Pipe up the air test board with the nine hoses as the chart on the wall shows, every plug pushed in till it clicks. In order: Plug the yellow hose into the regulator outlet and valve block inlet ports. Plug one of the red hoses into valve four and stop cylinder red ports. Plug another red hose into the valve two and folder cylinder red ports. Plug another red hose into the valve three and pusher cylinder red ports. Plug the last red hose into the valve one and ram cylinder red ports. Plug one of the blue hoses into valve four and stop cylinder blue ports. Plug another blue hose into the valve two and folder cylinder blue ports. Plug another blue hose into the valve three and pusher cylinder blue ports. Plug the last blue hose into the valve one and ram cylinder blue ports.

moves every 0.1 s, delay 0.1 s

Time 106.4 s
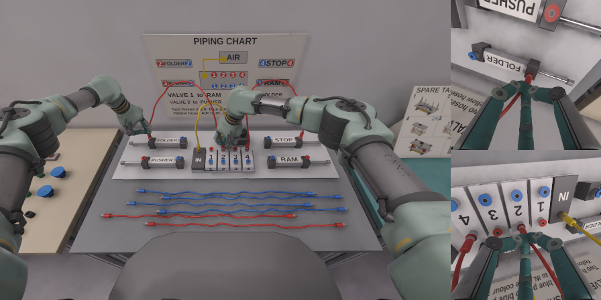C550 R494641379478596517421472555000t500496643i505505647m492503647e559569326 L413641395520596520433528431000t500503642i507498648m494497648e398566316 E500550

Rt500503498i486490491m515493491 Lt500495497i478511485m522512484
Rt500504498i485490490m516492490 Lt500498500i483508490m516509490
Rt500505498i484489490m517491490 Lt500502501i488505494m511506494
Ri483489489m518491489
Rt500506497i482488488m519491488
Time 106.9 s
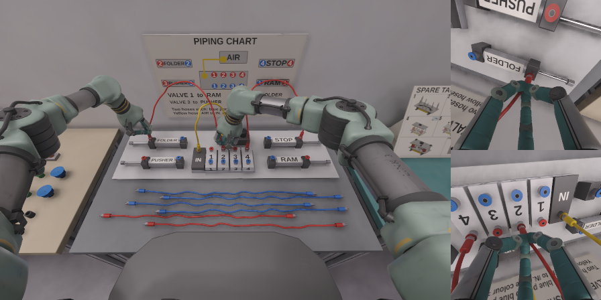C550 R494641379478596517421472555000t500496643i505504647m492503646e559569326 L413641395520596520433528431000t500505643i507498648m494496648e398566315 E500550

R502509498t500507496i481488486m520490487 L499511497t500499500i487506493m513507493
R502503498i480487486m521489487 L500505498t500498500i486506492m514508492
R502499498t500508495i479486484m522489485 L500501498t500497499i484507491m515509491
R502496498t500507497i481488487m520490488 L501497498t500498499i485507491
R502496499t500505497i483489488m518492489 L501497497t500499499i487506492m513507492
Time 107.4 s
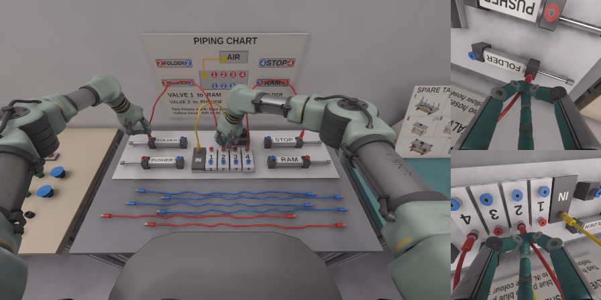C550 R495640378478596516421473555000t500496643i505504647m492503646e560568325 L413640394519596519433527431000t500505643i508498648m494497648e398565314 E500550

Rt500499500i493495494m509497494 Lt500503501i494501495m505502495e504496504
Rt500492503i504501499m498503499 Lt500508503i502495498m497497498
Rt500489503i507504500m495506500 L501500497t500509503i505493499m494495499
Rt500491503i507504500m495506500 Lm494495499
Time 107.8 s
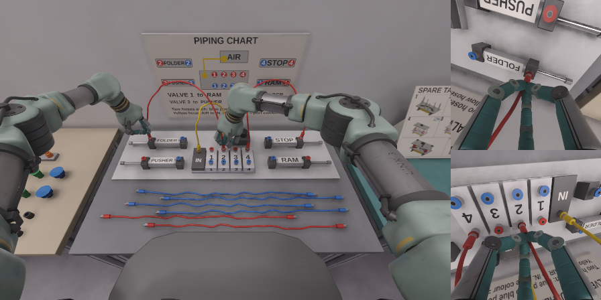C550 R495640378479597515421474555005t500489645i509505646m490503646e561567324 L413640393519597518432526431006t500512646i510497646m490496646e397563314 E500550

Ri506504500m496507501 Li505493501m494495500
Ri503502500m497503500 Li502497500m497498500
Ri500501500m499500500 Li501500500m499500500
R502498497t500497500i502501500m498500500 Lt500504500i502500500m498499500
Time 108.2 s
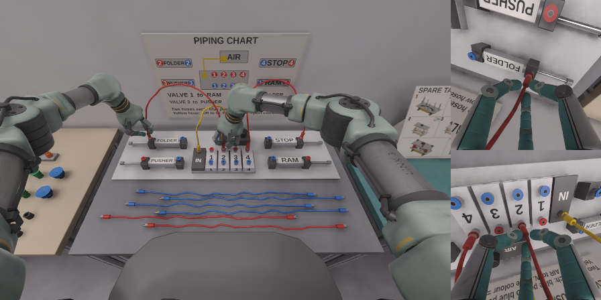C551 R495640377479597515421474556016t500485647i514508646m486509646e561567323 L413640392519597518432526431016t500515646i514491647m486492646e397563313 E500550

R503497496 L500497496
R506497495 L498496494t500503500m499499500
R508496494 L495495491
R513492491 L491491487
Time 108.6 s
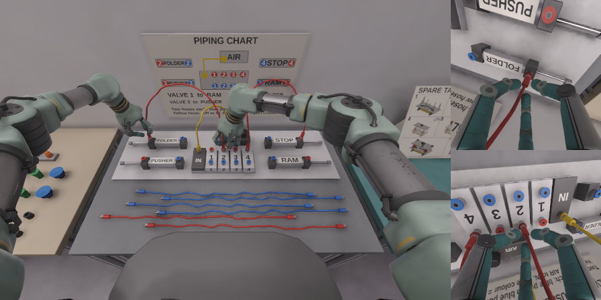C550 R496640377479597515421474555020t500482647i516509646m484509646e562567324 L413640392519597518432526431020t500519646i516491647m484491646e396563313 E500550

R518486487 L487486483
R522479478500499499500 L484479473500501501500
R524475466499498498500e532478496 L482474459499502503500
R520476454498496494500e525472497 L485475445497505506500
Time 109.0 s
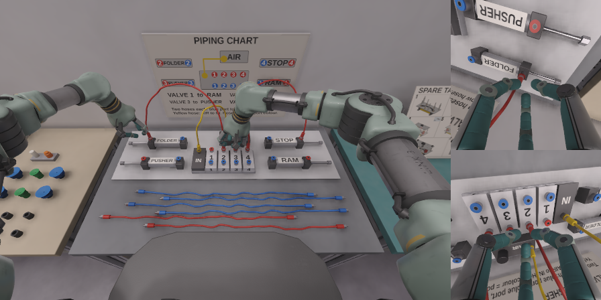C551 R502635372479597515421474555021t500482647i516509646m484509646e569564323 L408636386518597518432526432020t500519646i516491647m484491646e389560308 E500550

R513483444496494489500 L491482434495509511500
R507491439495491484500 L498490429493512515500
R506496437494490482500 L502496428492514517500
R514499440494489481500 L505498429492514518500
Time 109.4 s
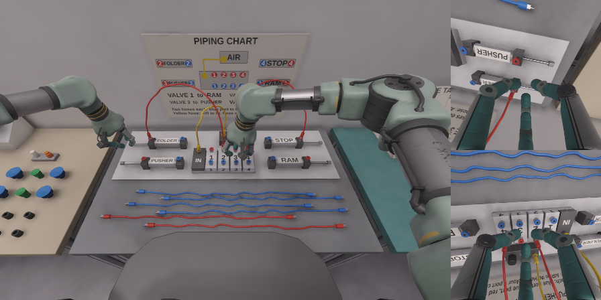C550 R506630355490599511414486550021t500482647i516509646m484509646e575554323 L404630366507599512423514438021t500519646i516491647m484491646e375551297 E500550

R528499443493490482500 L508499431492514518500
R542500448494490482500 L515499435493513517500
R553499453494491483500 L523499439493513517500
R559500457494491483500 L530499445493512516500e516486518
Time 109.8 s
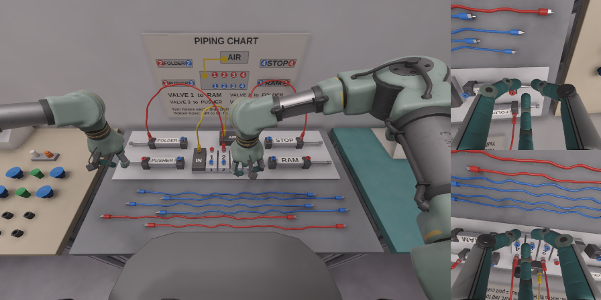C550 R518630334512599504408509539021t500482647i516509646m484509646e576545322 L408630341487599504413490452021t500519646i516491647m484491646e370546291 E500550

R561500460494491484500 L535499450493512516500
R562500462494491484500 L537500454492512516500
R561501463495491484500 L537500456493512516500
R561504463495491483500 L537503457493512516500
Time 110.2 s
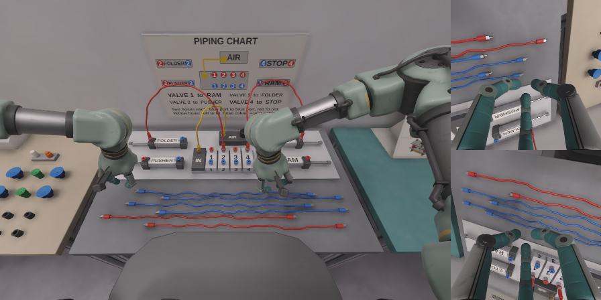C550 R538631322529596500408528528021t500482647i516509646m484509646e583541320 L418631325469595500411471466021t500519646i516491647m484491646e380541301 E500550

R560509462495491483500e517503493 L536508457493512515500e555505544
R560515464495491484500 L536515459493512515500e563516544
R559521466495491484500e521525493 L536522461493512515500e569526542
R558527471495491484500e527540490 L536527467494512515500
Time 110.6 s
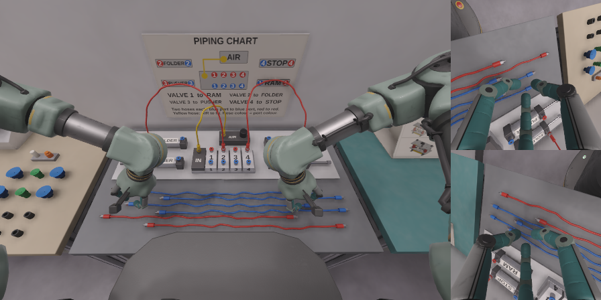C550 R558635310546589499412545516021t500482647i516509646m484509646e589543317 L429635312453588499414453481021t500519646i516491647m484491646e399544316 E500550

R559532477495491484500e531552484 L537532474494512515500
R554534485495491484500e533558480 L534533483494512515500
R545532492495492484500e522552483 L528532491494511515500
R531532496496493487500e510545488 L519532495495509512500e546541506
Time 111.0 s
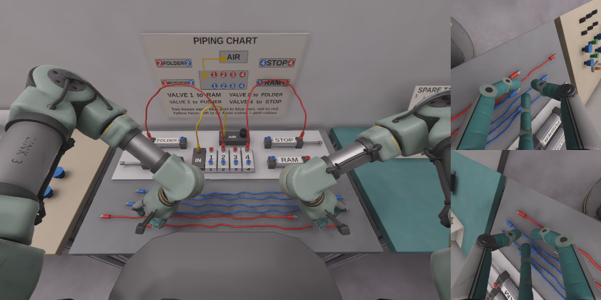C550 R576645304561579499421561505021t500482647i516509646m484509646e598560311 L440645305438578500422438496021t500519646i516491647m484491646e426555325 E500550

R517529498e502535492 L510530497e521542499
R507523499 L503524498
L500514499500501500500
hold
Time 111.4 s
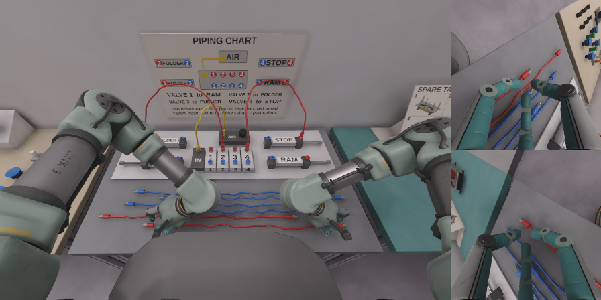C550 R581653304567575500425567500021t500482647i516509646m484509646e599568310 L442653305433574501426433501021t500519646i516491647m484491646e431564325 E500550

R499500498
L500499499
hold
hold
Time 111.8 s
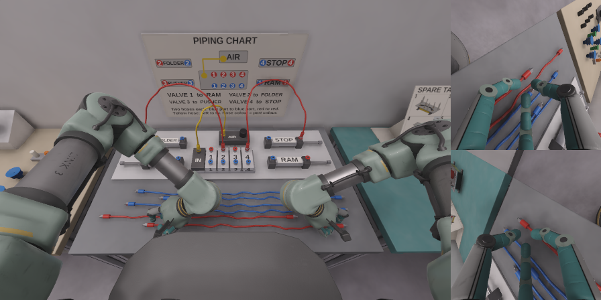C550 R581654304566575500425566500021t500482647i516509646m484509646e599570309 L443654305433574501426433502021t500519646i516491647m484491646e432566325 E500550

hold
R498498499 L498499499
R498498499 L498500499
R498498499
hold
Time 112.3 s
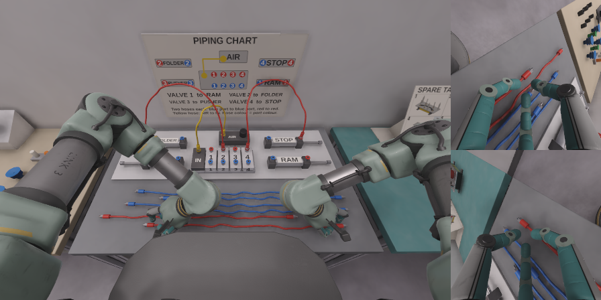C550 R581654304566575500425566500021t500482647i516509646m484509646e599570309 L442654305433574501426433502021t500519646i516491647m484491646e432566325 E500550

L499499499
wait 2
R507505499500499499500 L492504498e487511496
R514511498500497499500e515515485 L486510498500499500500e477519493
R517517497500496499500e520523478 L483517497e474525491
